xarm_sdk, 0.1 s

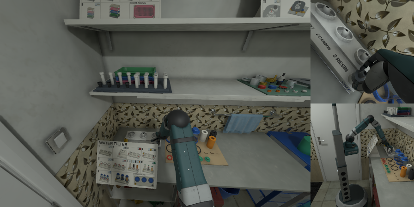R 642 -52 68, 0 0 -100, 99 -12 0, 23, tips 15 21 124, 16 72 125, 7 45 70. Base. Camera 27 148 847, 83 -23 -50, -27 -96 0
arm.set_servo_cartesian([641.7, -51.6, 67.9, -179.9, -0.1, 83.4])
arm.set_gripper_position(201)
arm.move_thumb(14.6, 21.0, 124.2)
arm.move_index(15.6, 72.4, 125.3)
arm.move_middle(6.6, 45.0, 69.5)
base.move(0.0, 0.0, 0.0)

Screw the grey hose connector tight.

arm.set_servo_cartesian([641.6, -51.9, 67.8, -180.0, -0.1, 83.2])
arm.set_gripper_position(170)
arm.move_thumb(-0.3, 24.6, 124.3)
arm.move_index(29.4, 68.7, 125.3)
arm.move_middle(6.6, 45.0, 69.6)
base.move(0.2, 0.0, 0.0)
